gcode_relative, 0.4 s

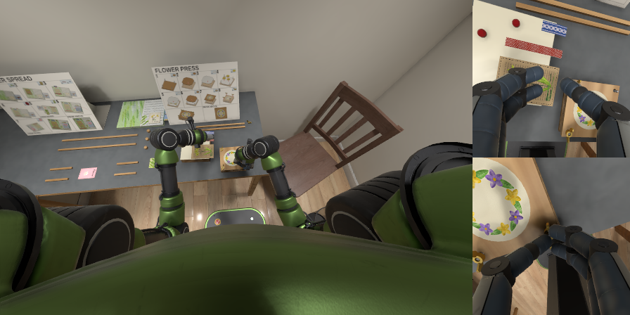R 371 -67 56, 0 0 -100, -27 -96 0, 0, tips 0 -8 145, 12 6 146, -12 6 147. L 483 114 142, 44 -11 -89, 6 -99 16, 18, tips 0 18 146, 12 -17 146, -12 -17 147. Base. Camera 91 -5 781, 41 -4 -91, -9 -100 0

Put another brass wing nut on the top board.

T1 G91 G1 X0.0 Y0.0 Z0.0 A0.0 B0.0 C0.0 S7.5
T1 M100 (thumb) 0.0 -10.8 1.8
T1 M100 (index) 0.0 10.1 1.8
T1 M100 (middle) 0.0 11.8 2.4
T2 G91 G1 X0.3 Y0.0 Z-0.2 A0.0 B0.0 C0.0 S17.9
